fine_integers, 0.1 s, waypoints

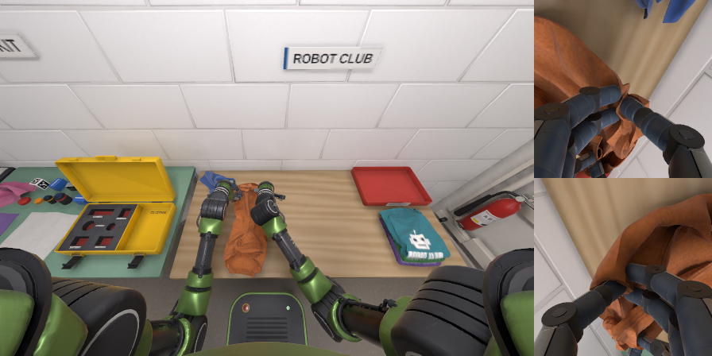R 564 23 160, 53 13 -84, -84 19 -50, 0, tips 0 -4 145, 12 9 146, -12 7 147. L 574 140 158, 52 -25 -81, 85 22 48, 0, tips 0 5 146, 12 -10 146, -12 -9 147. Base. Head 0 52. Camera 108 1 856, 61 0 -79, 0 -100 0
56414,2310,15975,-16951,19806,-3512,0,0,-419,14538,1152,948,14560,-1151,741,14736,57400,14013,15811,16450,19275,2028,0,0,528,14613,1151,-1029,14630,-1152,-933,14743,0,0,0,13,9076

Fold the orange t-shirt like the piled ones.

56605,2275,15858,-16981,19819,-3421,0,0,1325,13588,1151,-118,14146,-1152,-829,13985,57592,13995,15694,16447,19275,2032,0,0,-1406,13570,1151,291,14069,-1151,695,14009,-1067,103,0,13,9207
